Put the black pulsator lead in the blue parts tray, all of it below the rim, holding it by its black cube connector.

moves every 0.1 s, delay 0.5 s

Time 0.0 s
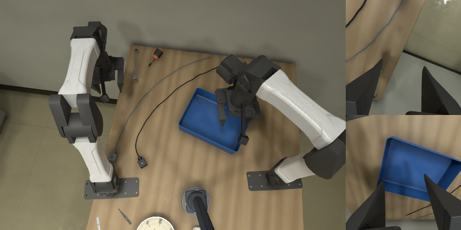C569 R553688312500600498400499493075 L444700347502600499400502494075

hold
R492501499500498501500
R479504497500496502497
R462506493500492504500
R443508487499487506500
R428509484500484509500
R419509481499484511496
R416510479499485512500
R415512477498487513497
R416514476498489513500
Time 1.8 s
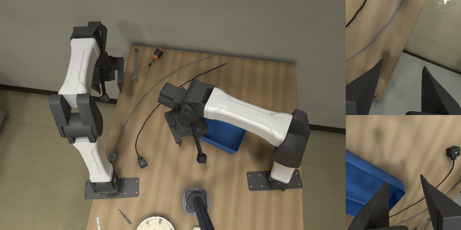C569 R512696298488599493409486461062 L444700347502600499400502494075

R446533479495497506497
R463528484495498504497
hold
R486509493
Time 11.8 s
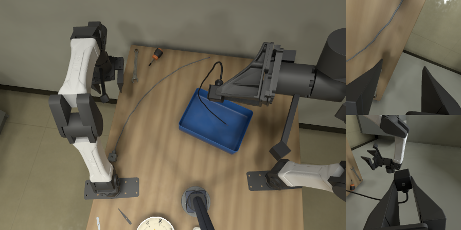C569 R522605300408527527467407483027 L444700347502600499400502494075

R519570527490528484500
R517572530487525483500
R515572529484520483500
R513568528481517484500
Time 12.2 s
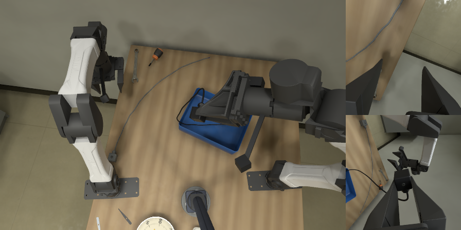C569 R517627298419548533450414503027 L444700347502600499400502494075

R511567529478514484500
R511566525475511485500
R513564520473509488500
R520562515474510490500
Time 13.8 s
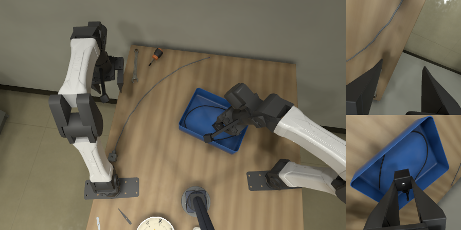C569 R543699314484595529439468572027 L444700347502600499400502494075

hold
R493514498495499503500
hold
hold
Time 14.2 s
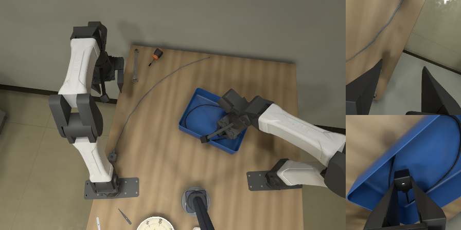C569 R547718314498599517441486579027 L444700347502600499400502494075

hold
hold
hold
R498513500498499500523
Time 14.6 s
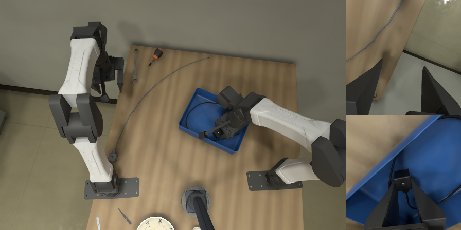C569 R546722314496600507442492581027 L444700347502600499400502494075

hold
hold
hold
R499499498501499502500
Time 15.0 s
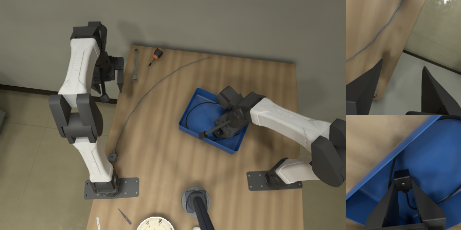C569 R546722314495600507442492581027 L444700347502600499400502494075

R499487499504498505500
R499470499508496508500
R500451499513494512500
R501435500517492514500
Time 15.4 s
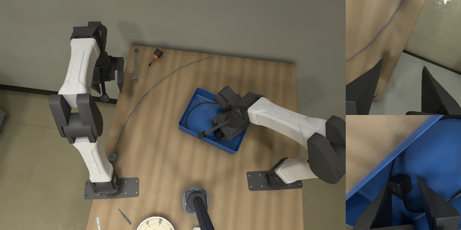C569 R545724315496600506442493581050 L444700347502600499400502494075

R504427501519492514500
R511426503520494513500
R522426506521498512500
R536431508521504510500
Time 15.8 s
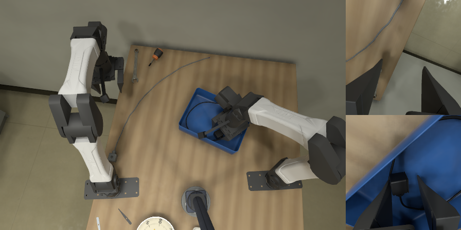C569 R545723315494600507442491581050 L444700347502600499400502494075

R553444507518510505500
R564460506513515501500
R568478505506519497500
R568492505500521494500
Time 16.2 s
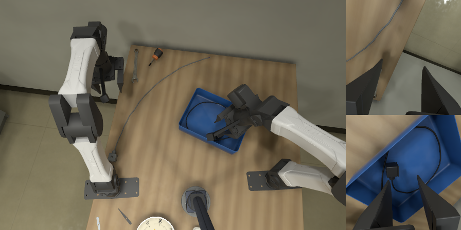C569 R545707316481595523440470575050 L444700347502600499400502494075

R563502504493520493500
R554506503490517494500
R541507502489513496500
R527507501490508498500
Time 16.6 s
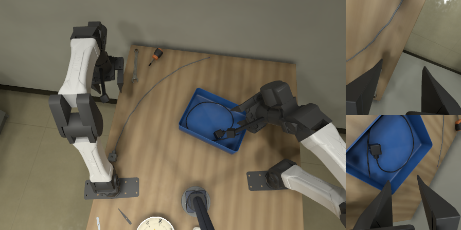C569 R557686321475584548452446569050 L444700347502600499400502494075

R514504499493503499500
hold
hold
hold
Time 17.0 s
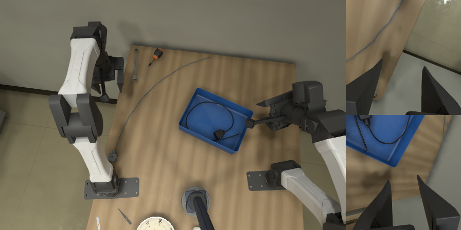C569 R577686324493585551468449580050 L444700347502600499400502494075

hold
hold
hold
hold
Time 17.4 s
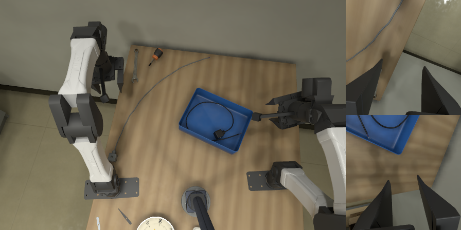C569 R585689325499590544474457586050 L444700347502600499400502494075

hold
hold
hold
hold
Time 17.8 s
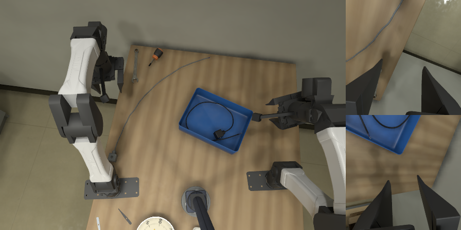C569 R585689324499590544473457586050 L444700347502600499400502494075

hold
hold
hold
hold
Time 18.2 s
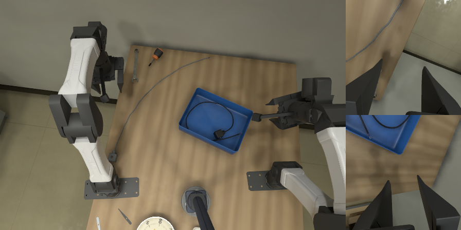C569 R585689324499590544473457586050 L444700347502600499400502494075

done
